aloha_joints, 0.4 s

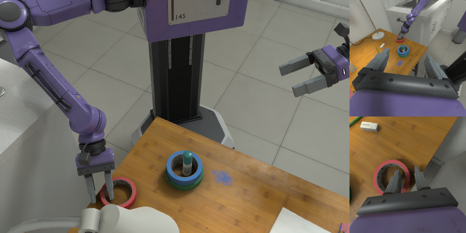R joints 105 81 47 113 29 42 53, 536 -399 23, 64 -4 -76, -6 -100 0, 37. L joints 141 39 24 98 46 -74 75, 500 113 287, -11 -92 -38, -94 21 -25, 94. Torso joints 675. Camera 1023 -336 887, -62 18 -76, 28 96 0
[2.457, 0.680, 0.417, 1.705, 0.803, -1.296, 1.302, 1.00, 1.833, 1.418, 0.817, 1.973, 0.505, 0.732, 0.930, 0.39, 0.675]

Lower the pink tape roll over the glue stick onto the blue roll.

[2.458, 0.680, 0.417, 1.705, 0.803, -1.296, 1.302, 1.00, 1.834, 1.419, 0.817, 1.973, 0.506, 0.733, 0.928, 0.00, 0.675]
